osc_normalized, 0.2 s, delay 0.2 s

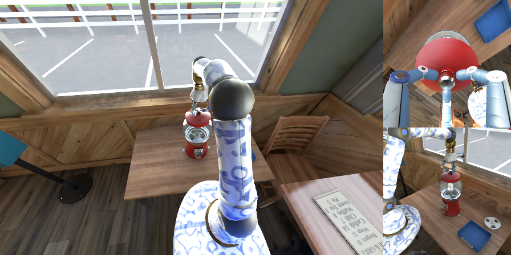R 556 37 400, 0 1 -100, -94 -35 0, 37, tips 0 -26 133, 23 14 132, -23 13 132. Base. Head -7 49. Camera 18 142 882, 66 -8 -75, -12 -99 0

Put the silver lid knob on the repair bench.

[0.001, 0.000, 0.002, -0.002, -0.014, 0.024, 0.77, 0.000, 0.056, 0.000, -0.049, -0.029, 0.000, 0.046, -0.026, 0.000, 0.000, 0.000, 0.000, 0.000, 0.000]
